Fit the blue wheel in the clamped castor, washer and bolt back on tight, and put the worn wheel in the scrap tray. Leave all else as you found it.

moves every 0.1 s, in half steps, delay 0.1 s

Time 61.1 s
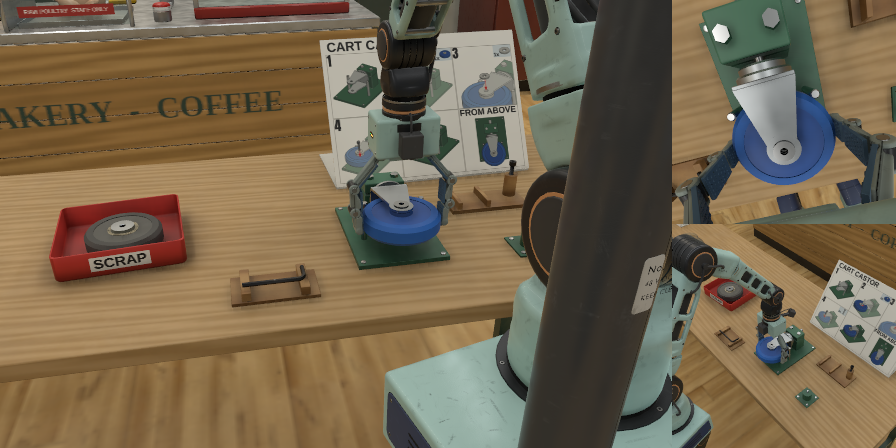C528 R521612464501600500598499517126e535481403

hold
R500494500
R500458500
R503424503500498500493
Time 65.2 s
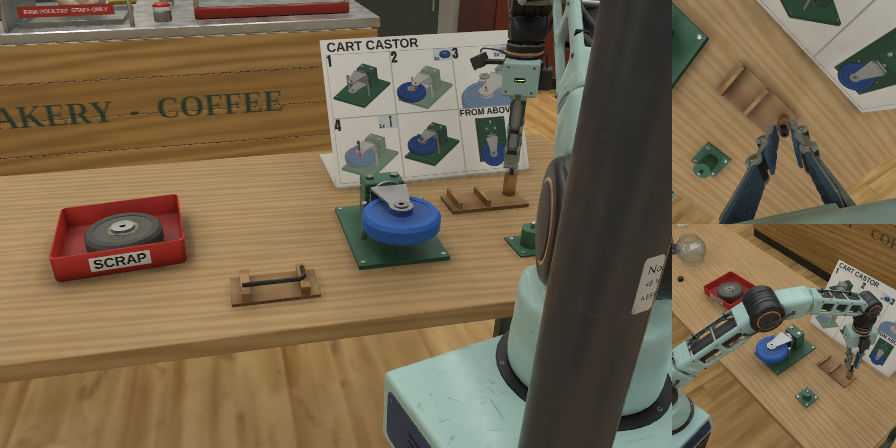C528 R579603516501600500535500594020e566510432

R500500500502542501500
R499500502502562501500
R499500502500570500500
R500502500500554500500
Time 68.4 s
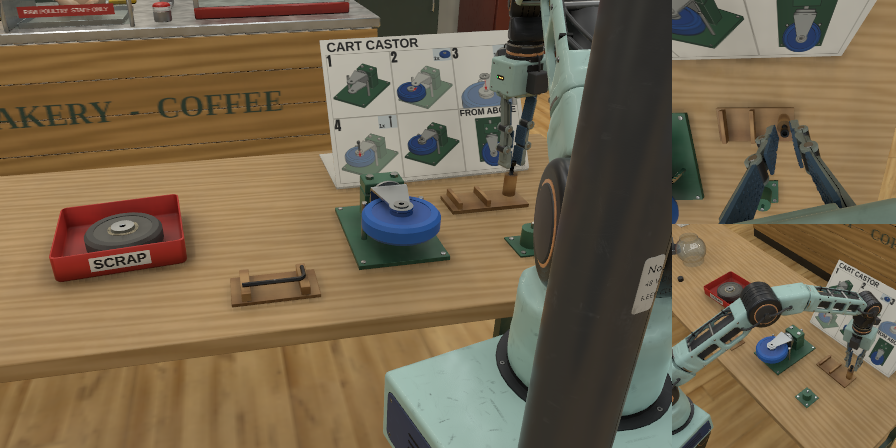C528 R579604516501600500591499543020e561510433

R500500500500544500500
R500500500500564500500
R500498500500570500500
R500498500500554500500
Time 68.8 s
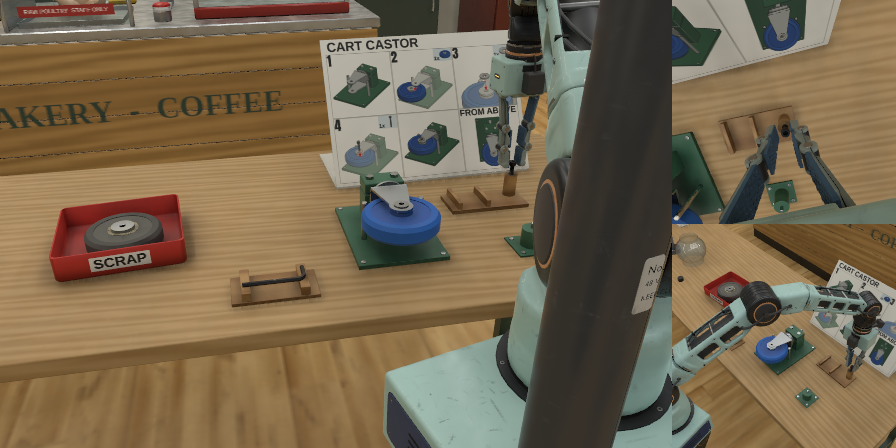C528 R579604516501600500599499516020e560510433

R500500500500526500500
hold
hold
R500500500500500500480
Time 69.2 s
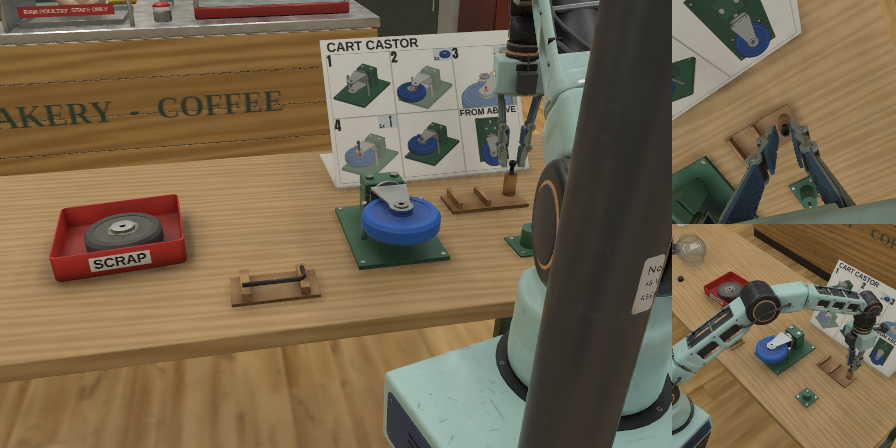C528 R579603516500600500600500491020e559510434

hold
hold
hold
hold
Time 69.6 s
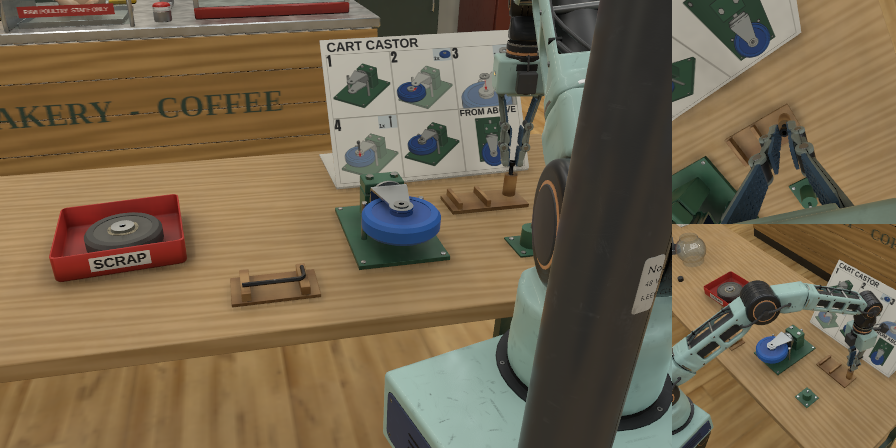C528 R579603516500600500600500491012e559510434

hold
R500500500500500500514
R500500500500500500508
hold
hold
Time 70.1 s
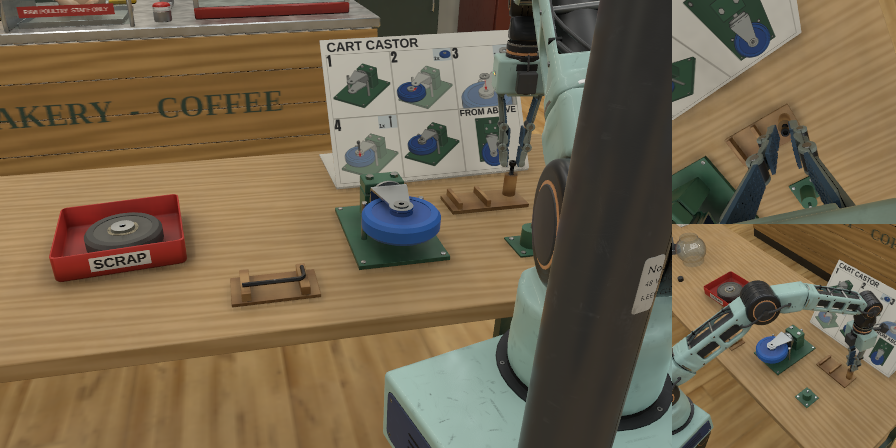C528 R579603516500600500600500491020e559510434

R500500500500518500500
R500500500500552500500
R500500500501578498500
R500500500503586499500
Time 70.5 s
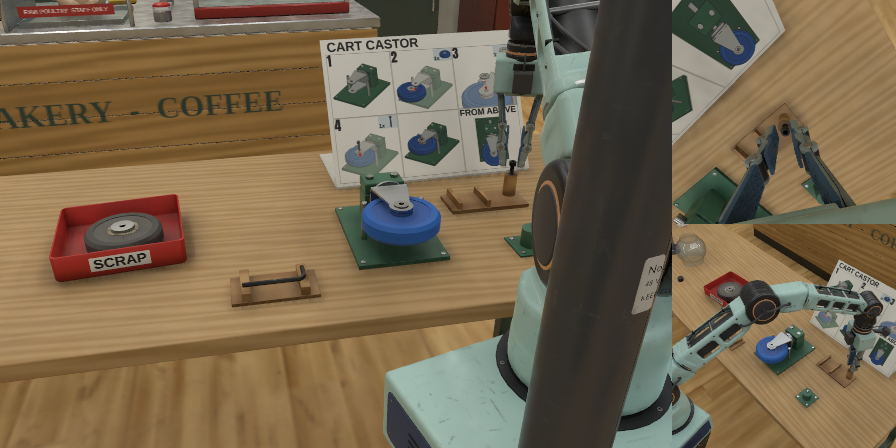C528 R579603516500600499594500466020e558511434

R500500500502566501500
R500498500500532500500
hold
hold
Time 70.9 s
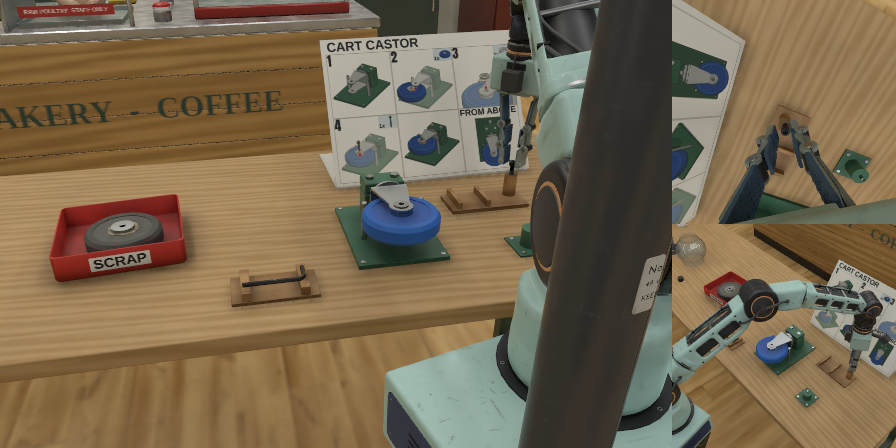C528 R579603516500600500574500433020e555511434

R502502501500498500480
hold
R500500500500500500500
hold
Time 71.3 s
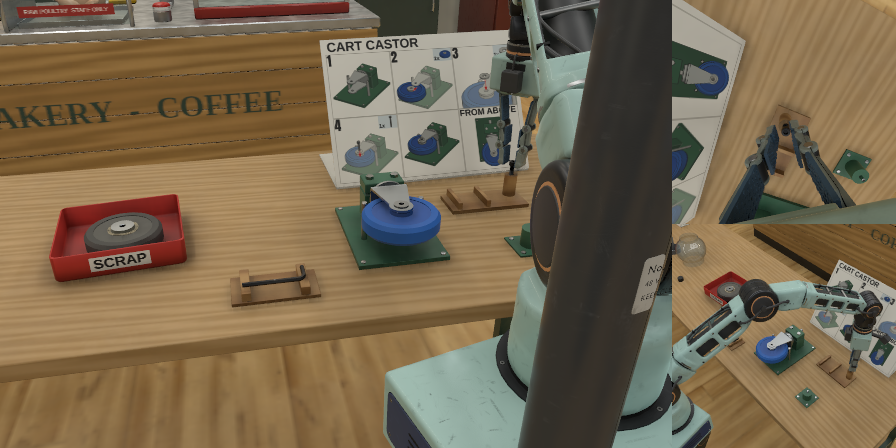C528 R579604516500600500575500433020e555511434

hold
hold
hold
hold
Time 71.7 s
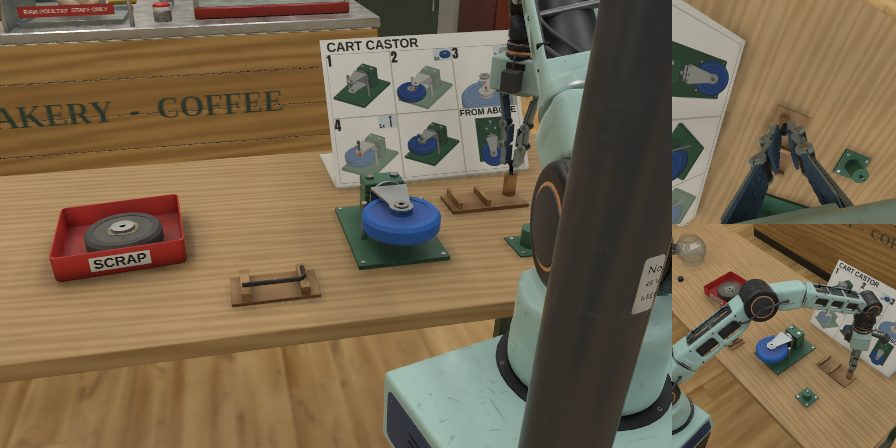C528 R579603516500600500574500433012e555511434

hold
hold
R500500500500500500514
R500500500500500500508
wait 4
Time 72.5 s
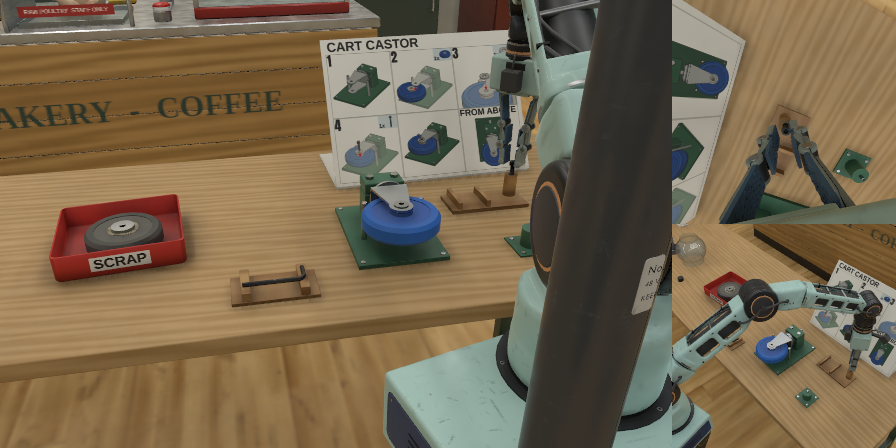C528 R579603516500600500574499433020e555511434

R500502500500518500500
R500502500500550500500
R500500500500554500480
R500500500500530500500
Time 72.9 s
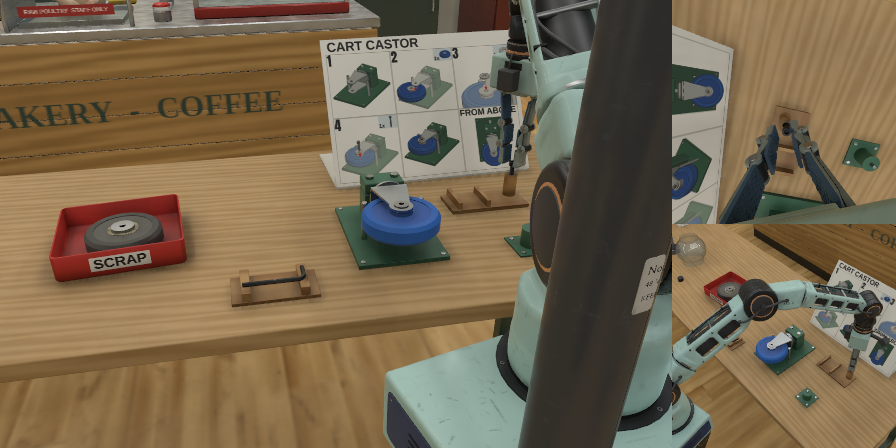C528 R579603516500600499557499418020e554512435

hold
hold
hold
hold
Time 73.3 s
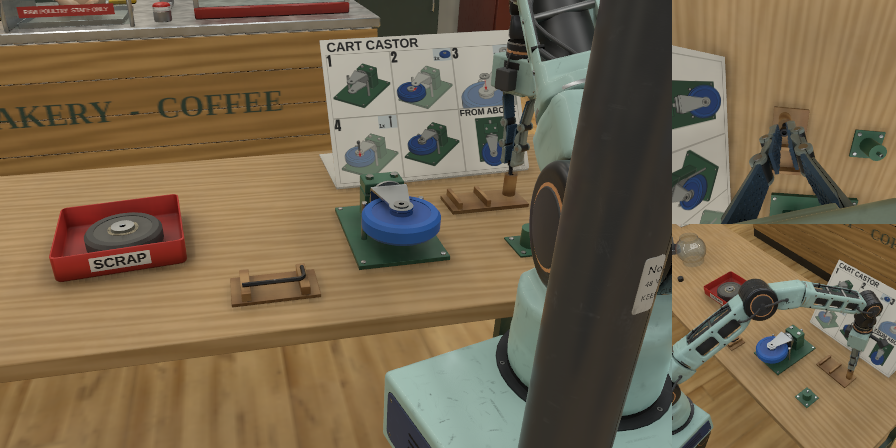C528 R579603516500600499551499414011e554512435

hold
hold
R499472502
R499442502
R499424502
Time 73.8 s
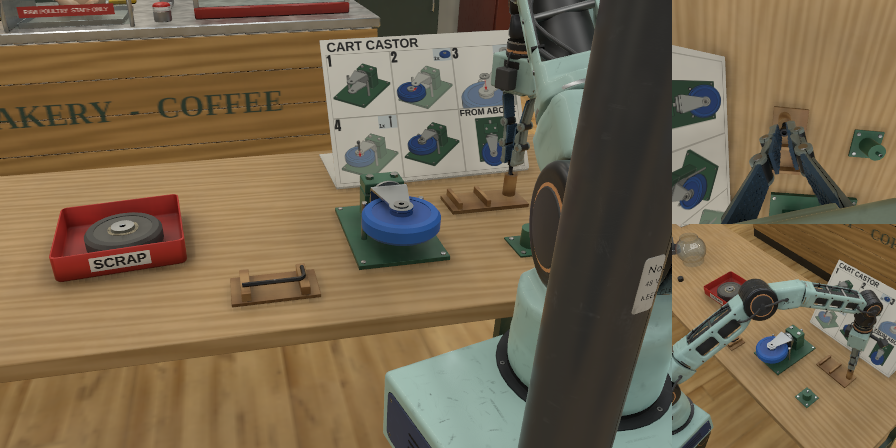C528 R579602516500600499551499414011e554511434

R500432500
R500458500
hold
hold
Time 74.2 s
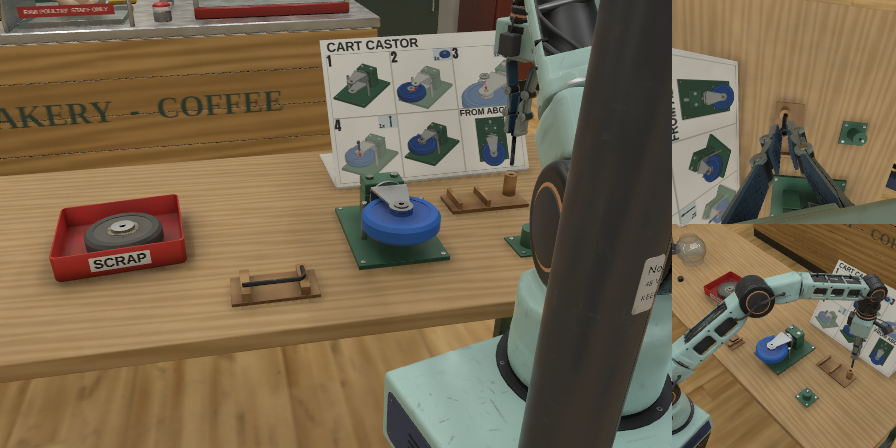C528 R579588516500600500551500414011e554508432

hold
R475488477500458500500
R450476453500416500500
R438466442500400500500
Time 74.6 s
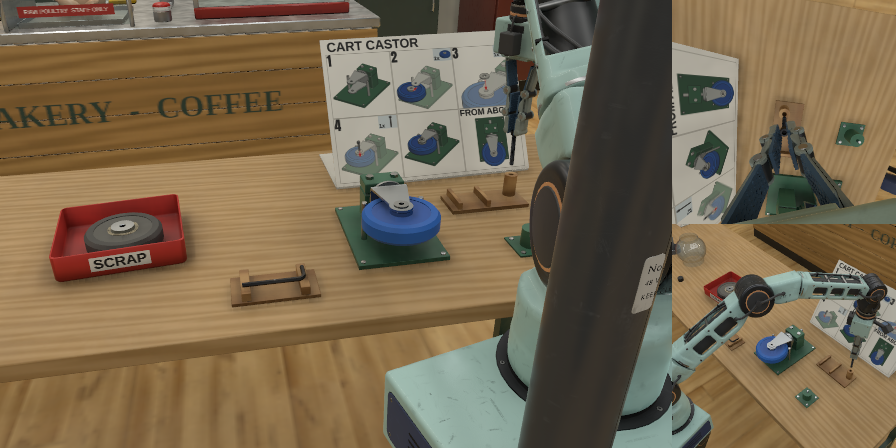C528 R577588514500600499561500421011e553505431

R439470444497398501500
R439472444497396501500
R439474444497398501500
R441478445497398501500
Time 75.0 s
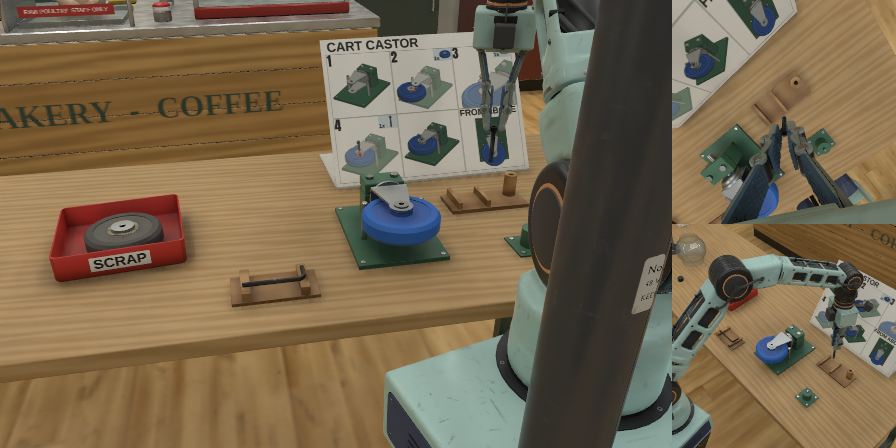C528 R563581502501600501599499485011e550490417

R445482449497400501500
R448486452497398501500
R449488455497398501500
R451492456497400501500
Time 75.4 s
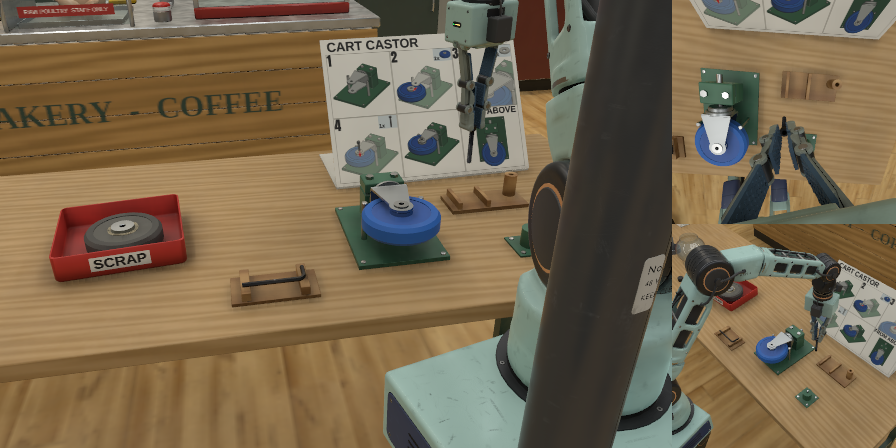C528 R551577491501600501581499558011e549481407

R451494456497400501500
R451494456499398502500
R451494456499398502500
R452494454499398502500
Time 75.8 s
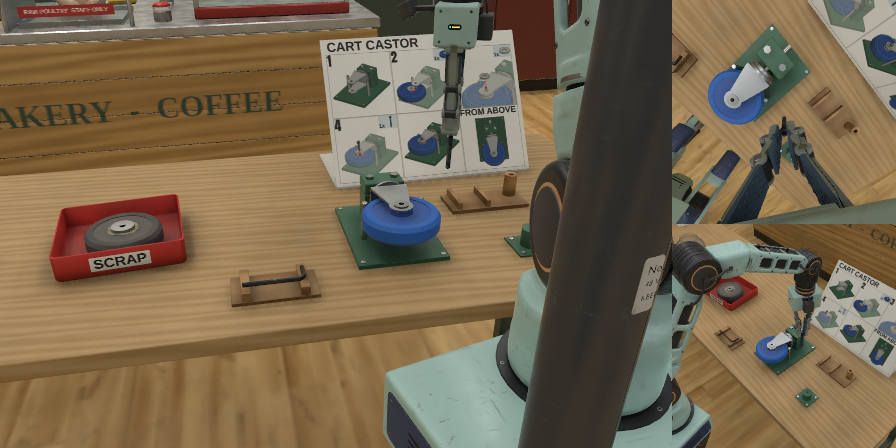C528 R540575481500600501519499598011e550477399

R451494456497398501500
R451494456498398499500
R449496455500398500500
R449494455499400502500
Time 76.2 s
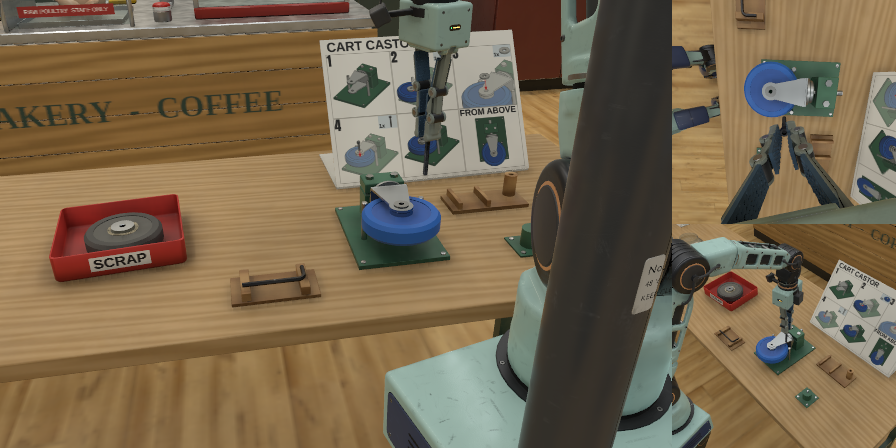C528 R530574472500600500445500584011e550473392

R454494459497406501500
R471496475497440501500
R491500490
R500500500499498502500
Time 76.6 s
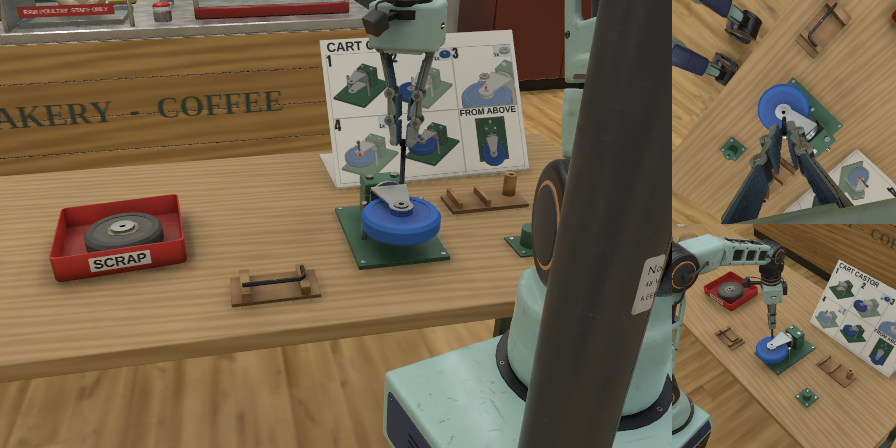C528 R520573463500600500406500535011e549472387

hold
R500504500
R503522499
R503538499
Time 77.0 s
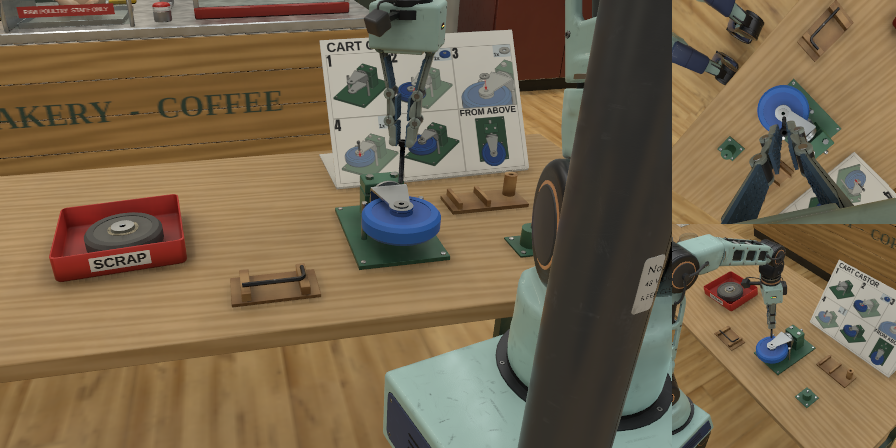C528 R520573463500600500406500534011e549472387

R500538500
R500530500
R500522500
R500520500
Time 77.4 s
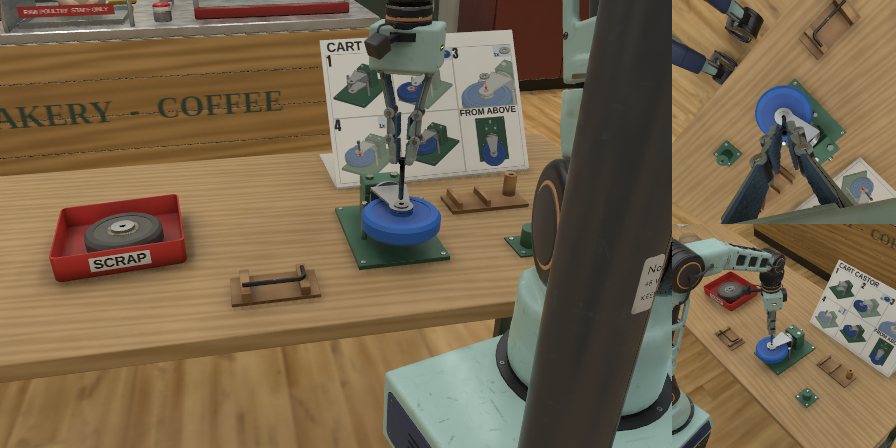C528 R521581463500600500406500534011e550473390

R500520500
R502520501
R502512501
R500504500
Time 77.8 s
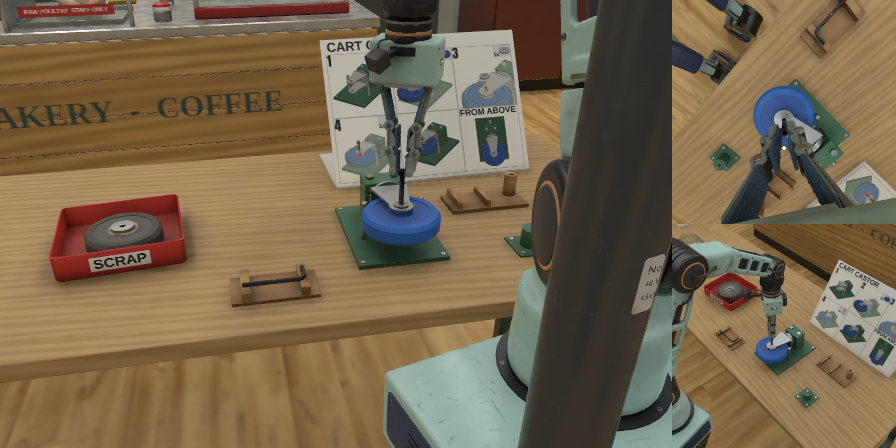C528 R521585463500600500406500534011e550474392

hold
hold
R500520500
R499538497
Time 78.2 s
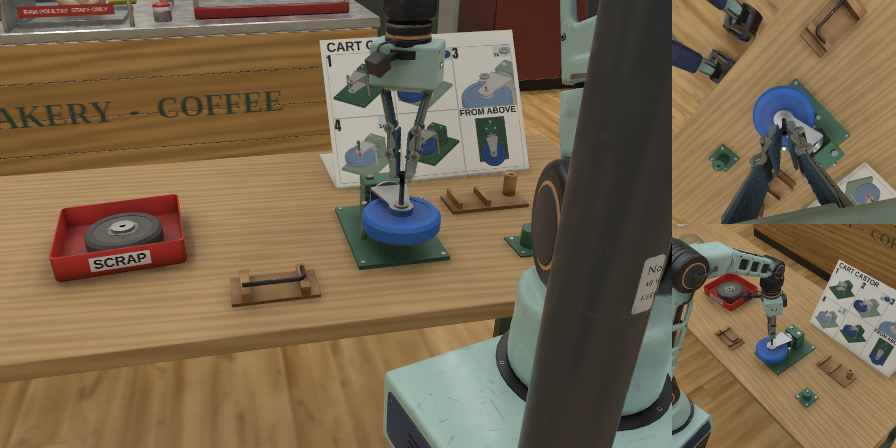C528 R521586464500600500406500534011e550474393

R499542497
R499532497503500499500
R498524499
R498518499500500500500
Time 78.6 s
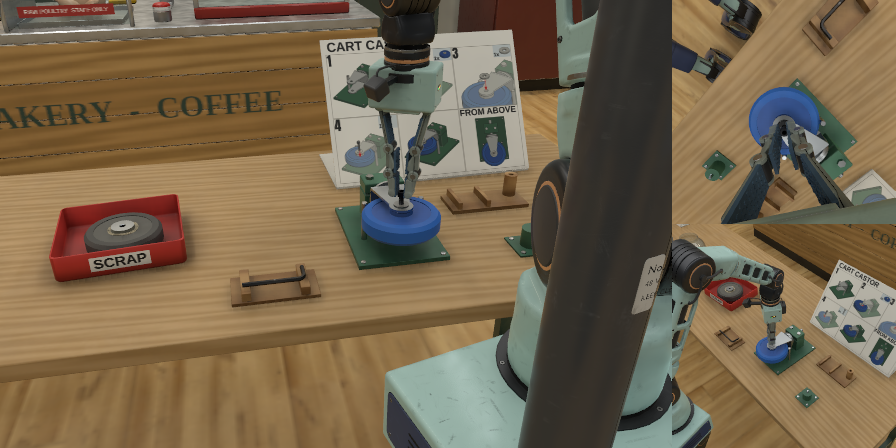C528 R521594463500600500406500534011e549475396

R500510500
hold
hold
R500502500500546500500
R500502500500592500500
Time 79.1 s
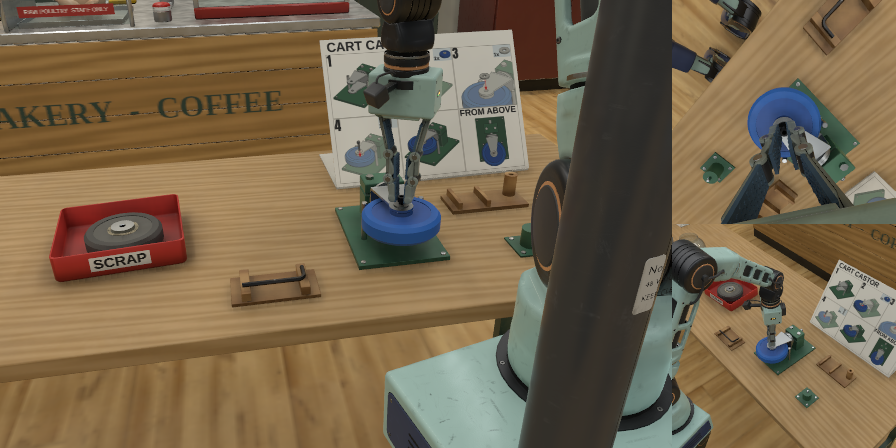C528 R521596463500600500406500534011e549476397

R500502500500612500500
R500502500501614498500
R500502500501612498500
R500502500500612500500
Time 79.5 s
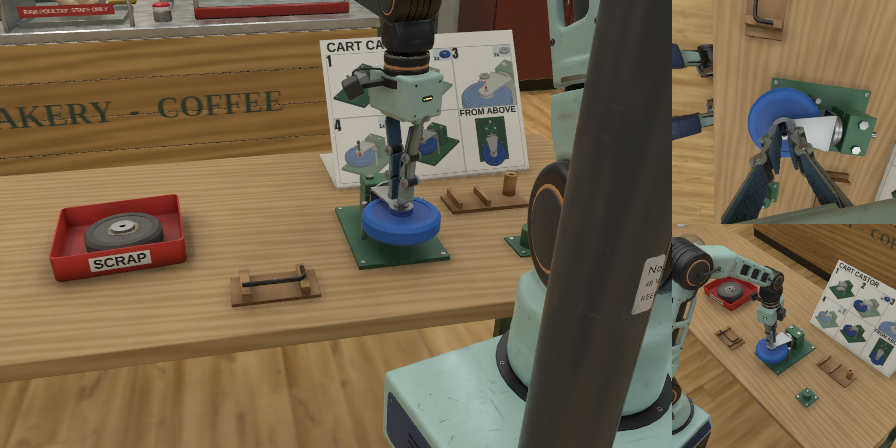C528 R520596463500600500455500589011e545475396

R501502498500614500500
R501502498500614500500
R501502498500614500500
R502502496498612499500
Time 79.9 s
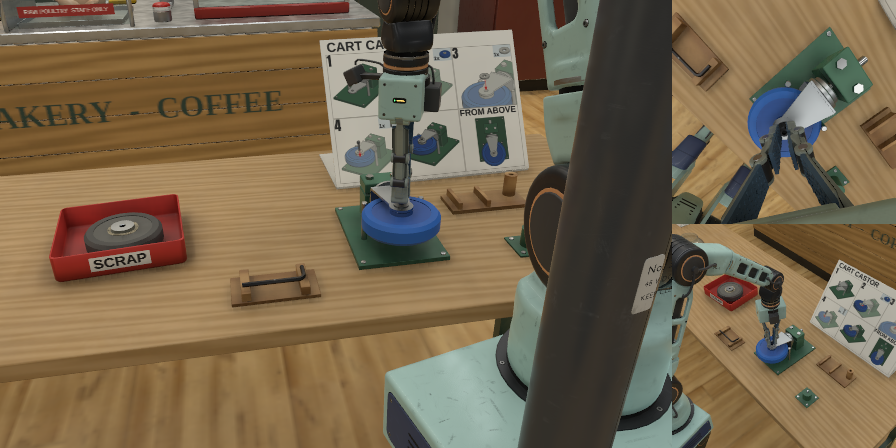C528 R520596463500600501536499593011e541475395

R502502496498612499500
R502502496498612499500
R500502496500612500500
R500502496500614500500
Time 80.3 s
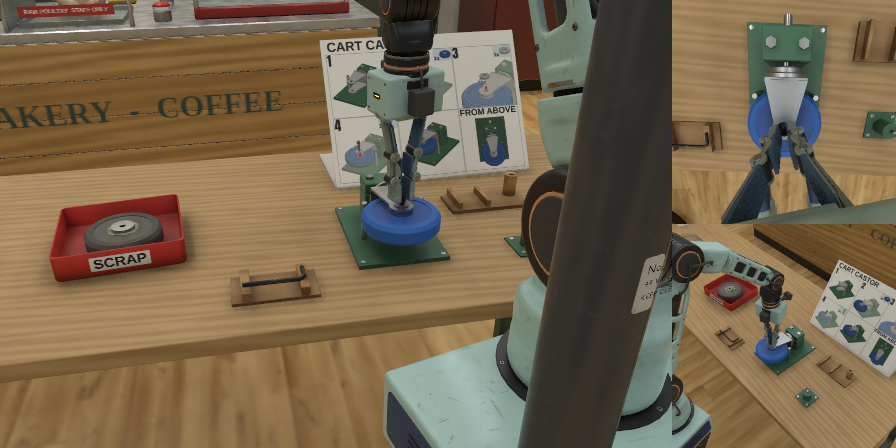C528 R520596464500600500593500537011e538475394

R500502496498614499500
R500502496498612499500
R498500495500614500500
R498500495500614500500
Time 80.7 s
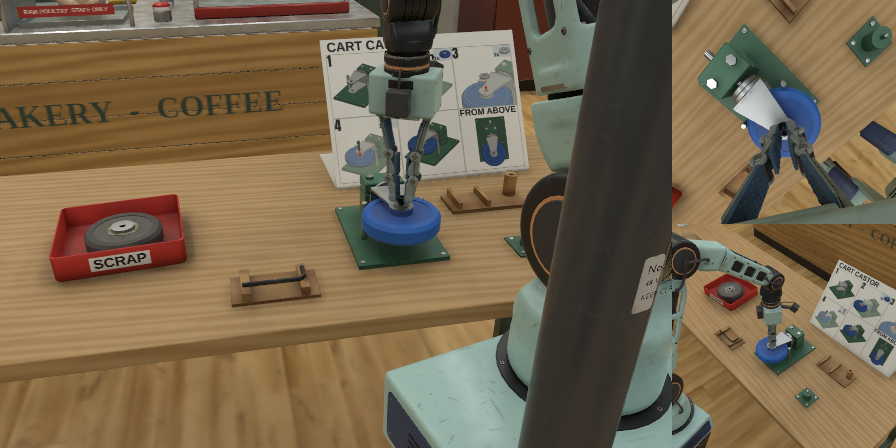C528 R521596464500600500589500455011e534476393

R497500497500612500500
R497500497500612500500
R496500498500614500500
R496500498500612500500
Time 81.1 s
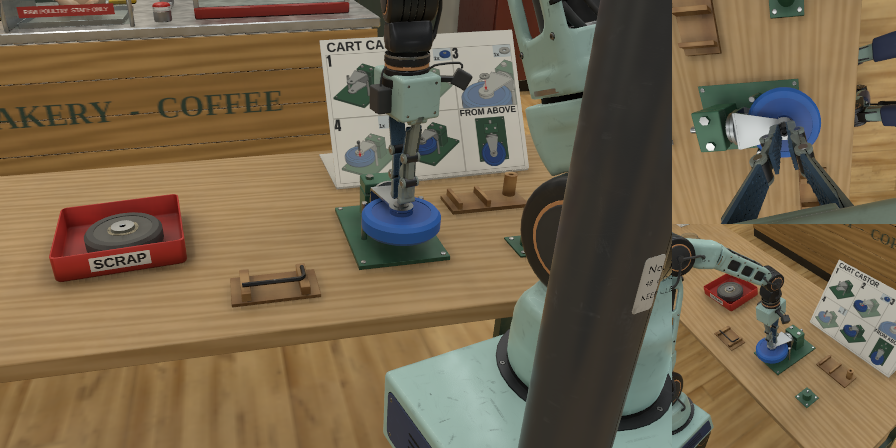C528 R521596463500600500526500403011e529476392

R496500498502612501500
R496500500502612501500
R496500500502612501500
R497498501502612501500
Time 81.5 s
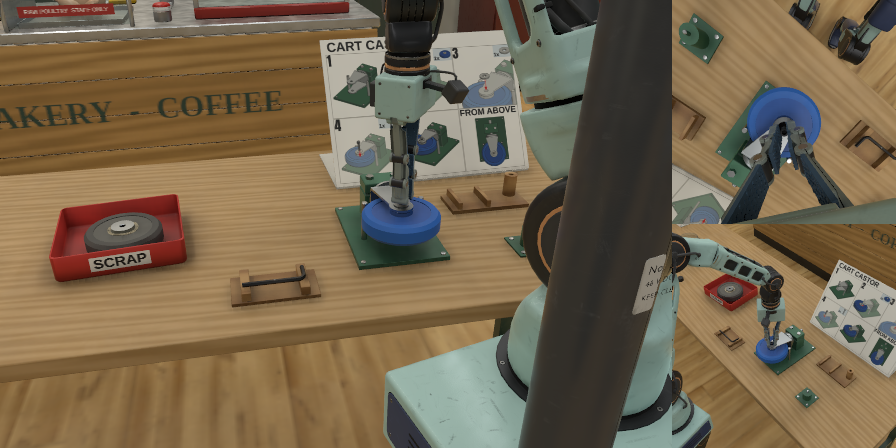C528 R521596463500600500446500416011e524477391

R497498501502612501500
R497498501502610501500e462514493
R499498502500588500500e439524490
R499498502501564498500e407544485
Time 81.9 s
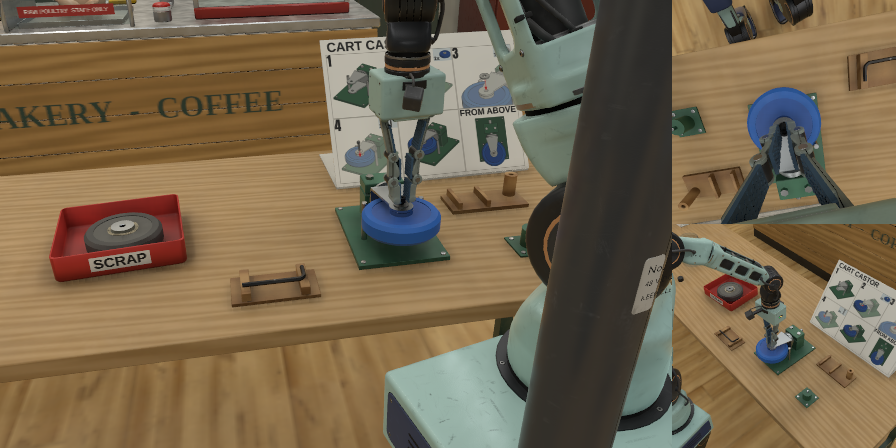C528 R521597463500600500401499484011e517479389

R501498503501554498500e375570483
R501496503502550496500e359598485
R498494504503534497500e392586490
R498494504503514497500
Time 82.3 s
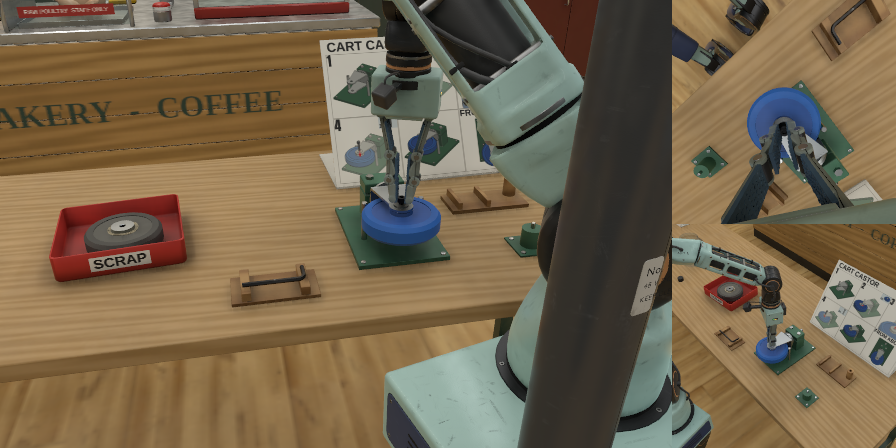C528 R521597463498600499404499528011e494493387

hold
hold
R498496504500498500514
R498496504500498500512
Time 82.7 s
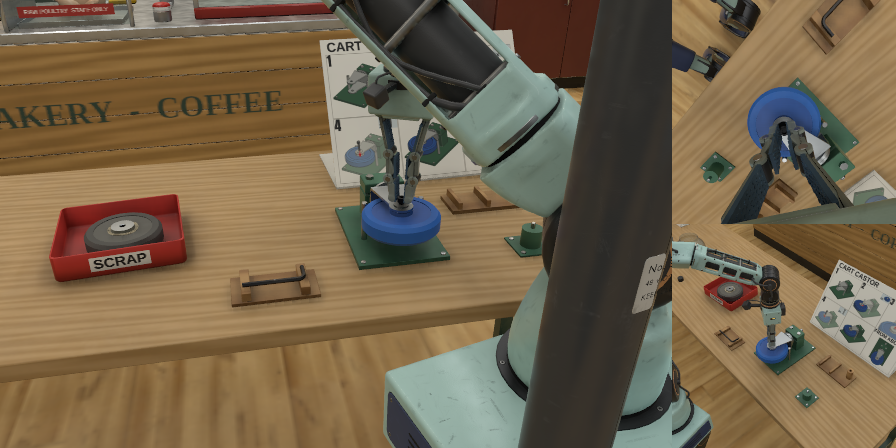C528 R521597463500600500406500535011e488498386

hold
R501502498500500500500
R501502498500486500500
R500500500500444500500
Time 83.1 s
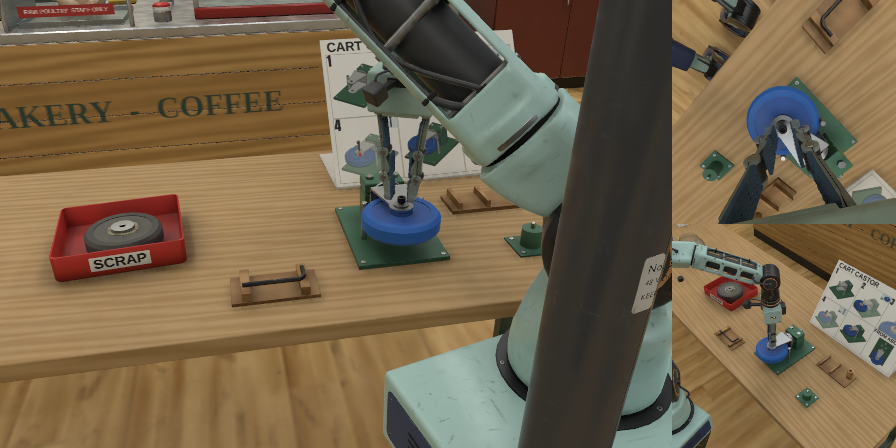C528 R520596463500600500406500534023e488498386

R502500501500406500500
R503500499498390499500
R501500498498388499500e540468502
R500500500500390500500
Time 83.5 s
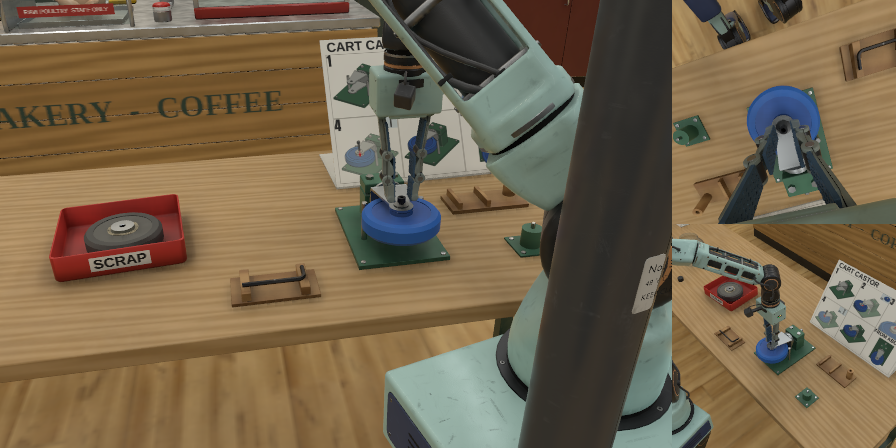C528 R521596463500600500403500476023e495492386

R500500500500388500500
R500500500500388500500
R500500500498388499500
R500500500498390499500
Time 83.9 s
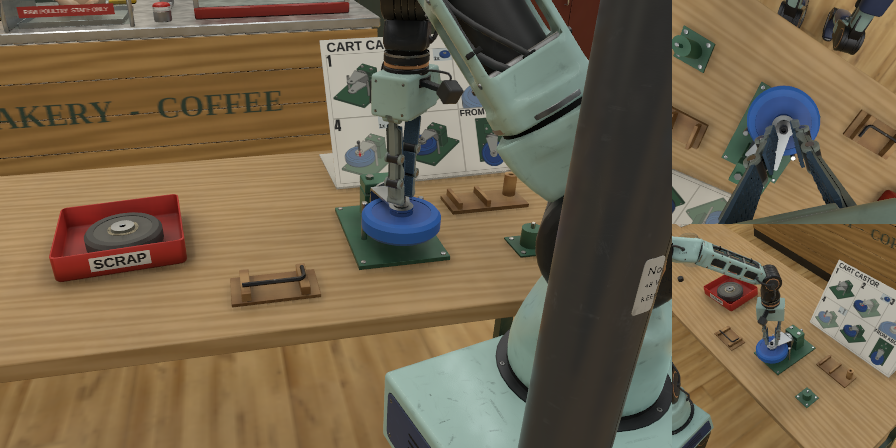C528 R520596463500600500453500412023e504485387

R500500500500388500500e537482505
R501500498500388500500
R501502498500390500500
R500500500498390499500
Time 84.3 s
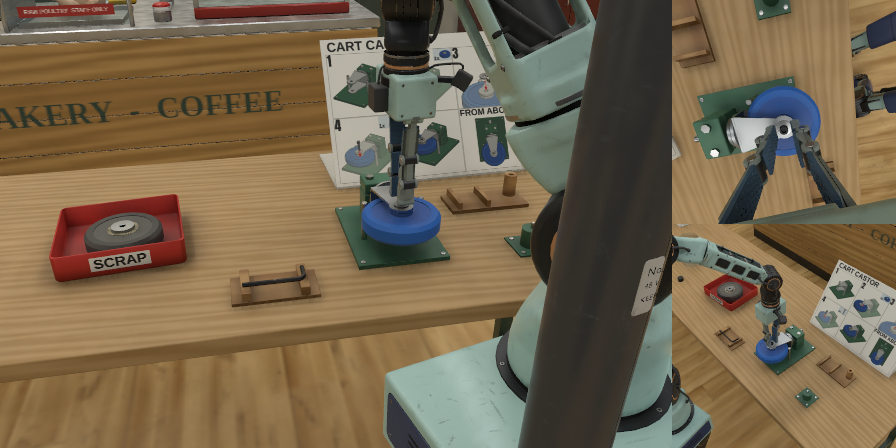C528 R520596463500600500534500406023e513481388

R500500500498388499500
R500500500497388501500
R500500500497388501500
R500500500500388500500e522494505
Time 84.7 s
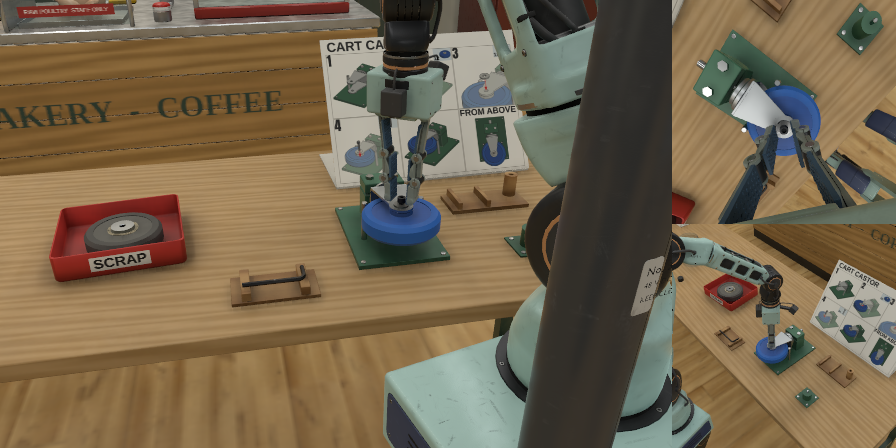C528 R520596463500600500593500462023e521478390

R500500500500390500500
R500502500500388500500
R500500500499388502500
R501500498498388499500
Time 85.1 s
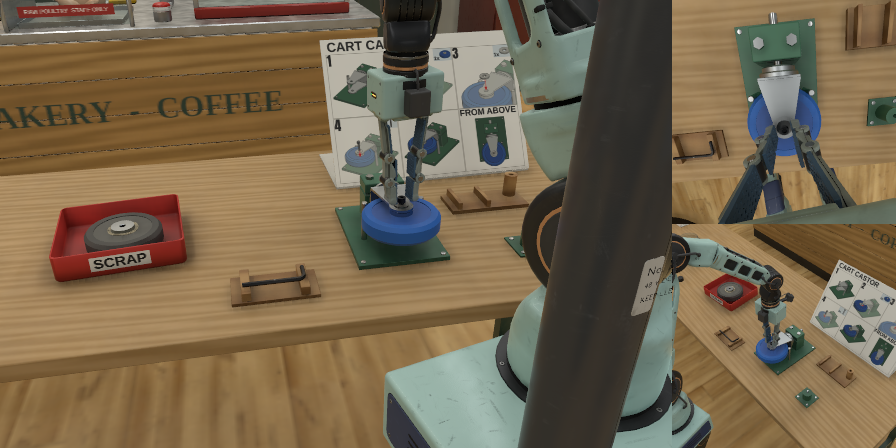C528 R520596463500600500590500543023e526477391

R500500500498388499500
R499500502500388500500
R500500500499386502500
R501500498499388502500e514498504
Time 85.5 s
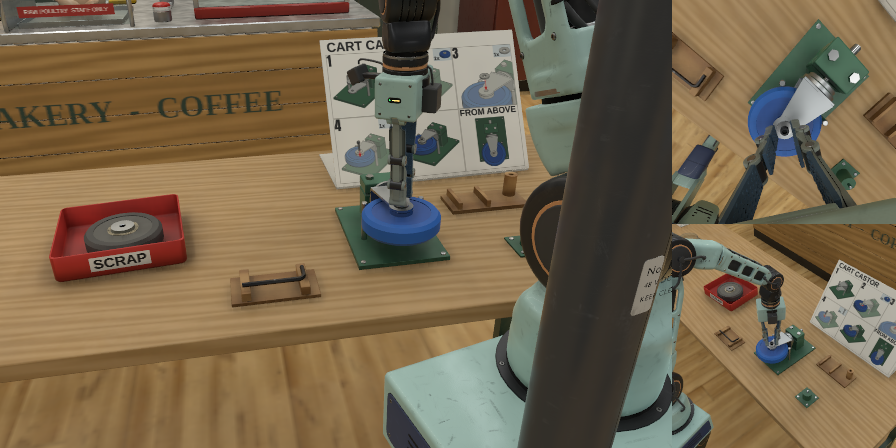C528 R520596463500600500528500596023e531476392

R500500500500388500500
R498500499500388500500
R500500500500388500500
R500500500500390500500
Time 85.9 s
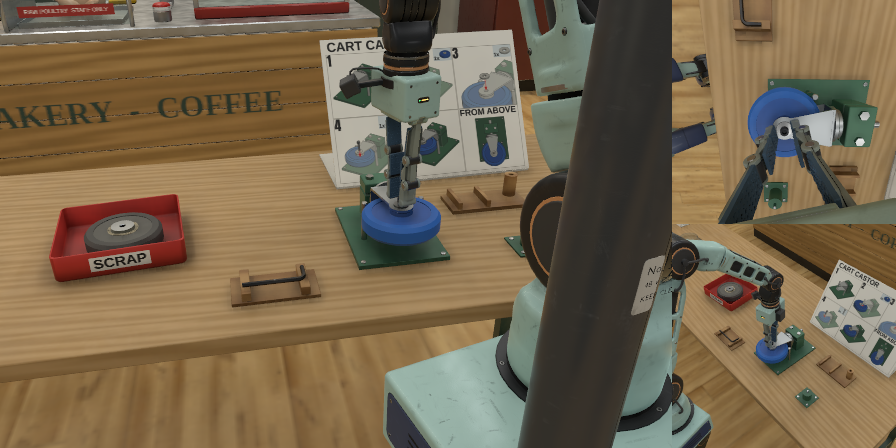C528 R520596463500600500447500585023e535475393

R500500500498402499500
R500500500498444499500
hold
hold
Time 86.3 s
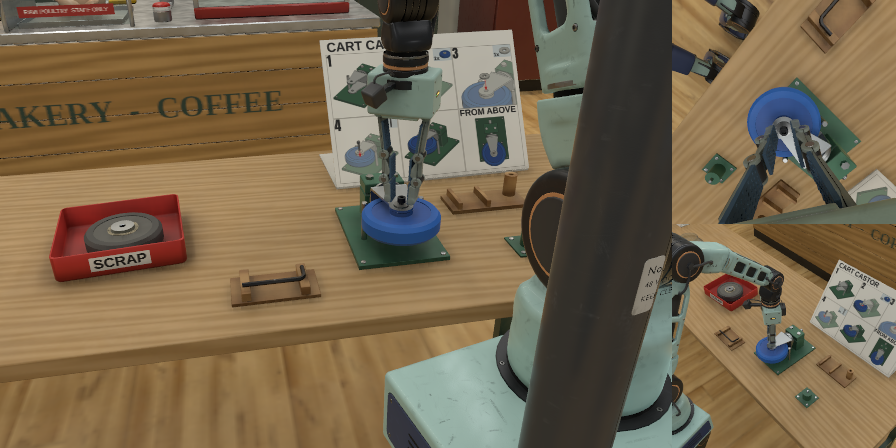C528 R520596463500600500406500535023e538475394

R500500500500500500477
hold
hold
hold
